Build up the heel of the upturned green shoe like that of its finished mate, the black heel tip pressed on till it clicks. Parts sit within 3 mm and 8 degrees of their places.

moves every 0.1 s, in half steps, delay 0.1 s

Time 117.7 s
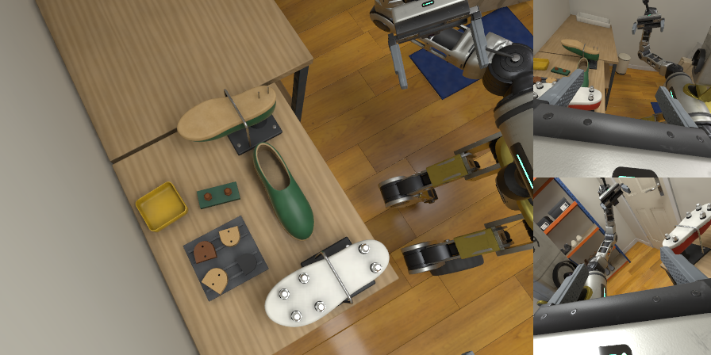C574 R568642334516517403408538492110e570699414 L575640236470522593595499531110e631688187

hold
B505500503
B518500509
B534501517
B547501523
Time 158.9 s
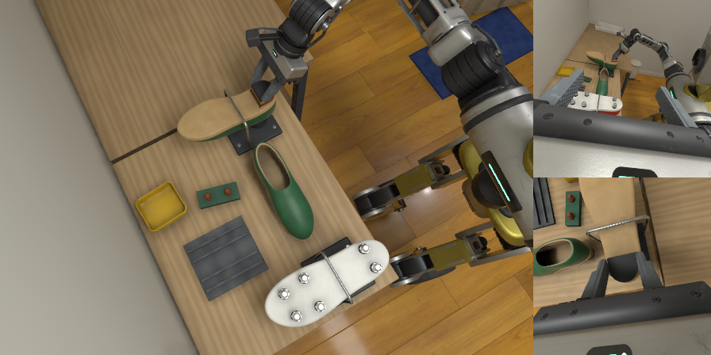C574 R490695358454585475452500588043e563668422 L558622221461522590592499540110e618671178

R500528500
R500530500
hold
R500532500
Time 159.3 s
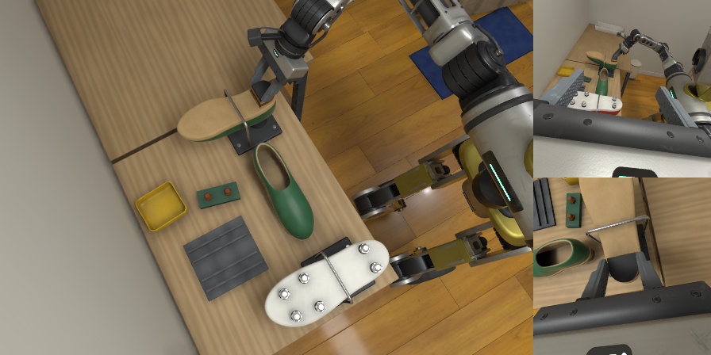C574 R490695358453585475453500588043e564668422 L559622221461522590592499540110e618671178

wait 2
R500520500
R500508500
R500502500
R500496500
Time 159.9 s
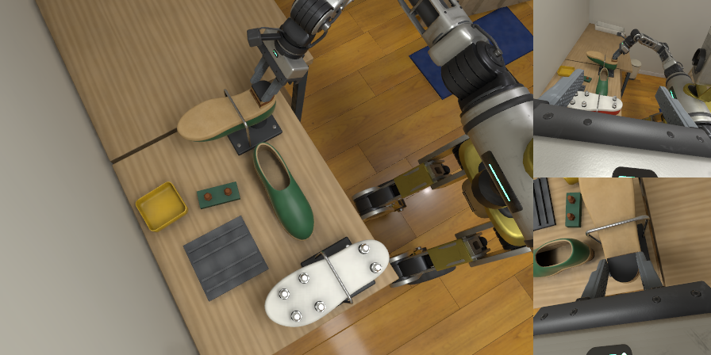C574 R490695358454585475453500588043e564668422 L558622221461522590592499540110e618671178

R500496500501498499500
hold
hold
R500498500500498500516
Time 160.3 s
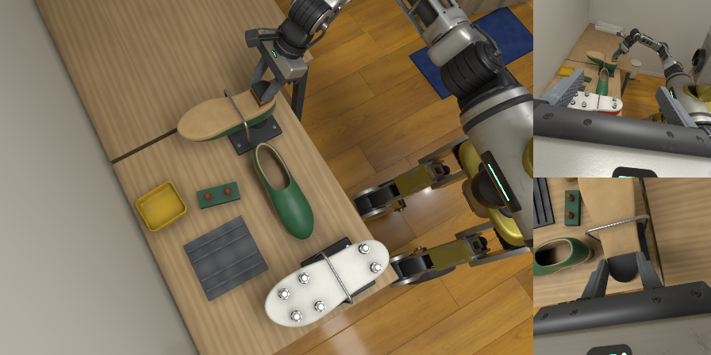C574 R490695358455586475452500588043e563668422 L558622221461522590592499540110e618671178

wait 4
R500502500
hold
hold
hold
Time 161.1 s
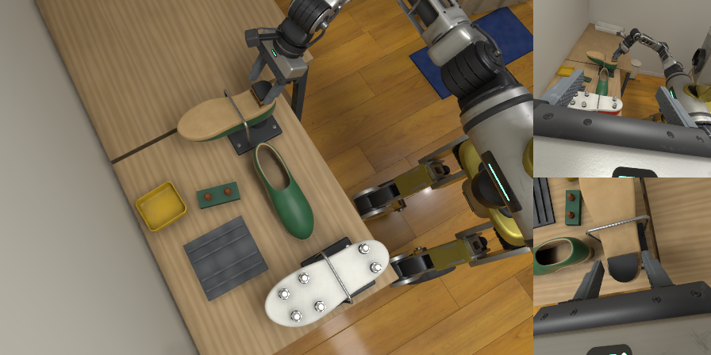C574 R490695358455586475452500588059e563668422 L558622221461522590592499540110e618671178

R503476500
R506450503500500500523
R514426506
R522414512500500500515
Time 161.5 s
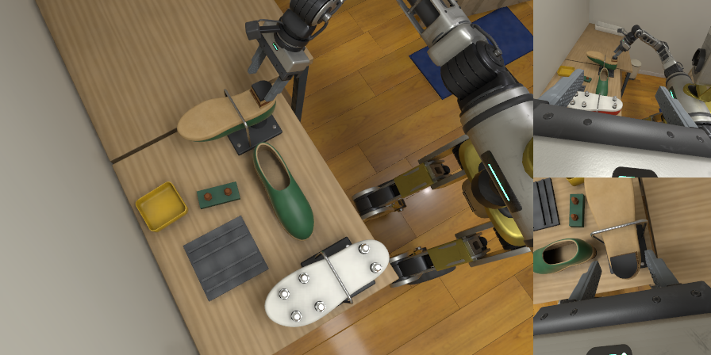C574 R491688359455586475452500588081e562667421 L558622221461522590592499540110e618671178

R529420516
R531436518
R527458513
R518476510
